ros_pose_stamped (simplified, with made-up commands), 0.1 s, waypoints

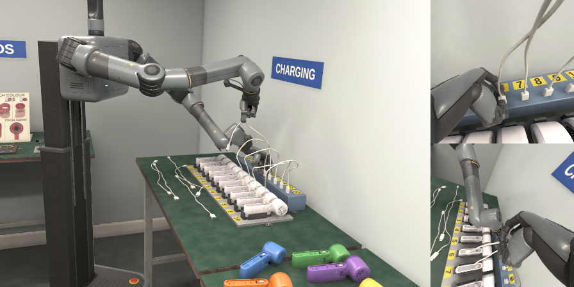R 653 44 312, -8 -3 -100, -2 100 -3, 0, tips 18 39 108, 24 51 109, 6 45 64, -14 43 56. L 740 163 70, 29 -30 -91, -70 -72 2, 0, tips 17 -34 107, 24 -53 109, 6 -45 63, -14 -43 57. Base. Camera 894 -1477 627, -22 94 -25, 97 24 5
right_pose: {position: {x: 0.6531, y: 0.0438, z: 0.3123}, orientation: {x: 0.011, y: -0.999, z: 0.014, w: 0.040}}
right_gripper: {position: 0.0000}
right_thumb: {thumb_x: 0.0180, thumb_y: 0.0390, thumb_z: 0.1080}
right_index: {index_x: 0.0243, index_y: 0.0513, index_z: 0.1094}
right_middle: {middle_x: 0.0056, middle_y: 0.0450, middle_z: 0.0635}
right_ring: {ring_x: -0.0136, ring_y: 0.0433, ring_z: 0.0561}
left_pose: {position: {x: 0.7399, y: 0.1633, z: 0.0699}, orientation: {x: 0.906, y: -0.365, z: 0.196, w: 0.088}}
left_gripper: {position: 0.0000}
left_thumb: {thumb_x: 0.0171, thumb_y: -0.0342, thumb_z: 0.1067}
left_index: {index_x: 0.0245, index_y: -0.0529, index_z: 0.1086}
left_middle: {middle_x: 0.0056, middle_y: -0.0448, middle_z: 0.0629}
left_ring: {ring_x: -0.0136, ring_y: -0.0432, ring_z: 0.0565}
base: {forward: 0.0000, left: 0.0000, turn_left: 0.000}

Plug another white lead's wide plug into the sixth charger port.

right_pose: {position: {x: 0.6555, y: 0.0442, z: 0.3115}, orientation: {x: 0.015, y: -0.999, z: 0.015, w: 0.042}}
right_gripper: {position: 0.0006}
right_thumb: {thumb_x: 0.0206, thumb_y: 0.0555, thumb_z: 0.0984}
right_index: {index_x: 0.0233, index_y: 0.0356, index_z: 0.0978}
right_ring: {ring_x: -0.0134, ring_y: 0.0428, ring_z: 0.0563}
left_pose: {position: {x: 0.7399, y: 0.1633, z: 0.0659}, orientation: {x: 0.907, y: -0.364, z: 0.191, w: 0.088}}
left_gripper: {position: 0.0002}
left_thumb: {thumb_x: 0.0193, thumb_y: -0.0496, thumb_z: 0.0994}
left_index: {index_x: 0.0234, index_y: -0.0376, index_z: 0.0982}
left_middle: {middle_x: 0.0056, middle_y: -0.0443, middle_z: 0.0636}
left_ring: {ring_x: -0.0134, ring_y: -0.0424, ring_z: 0.0565}
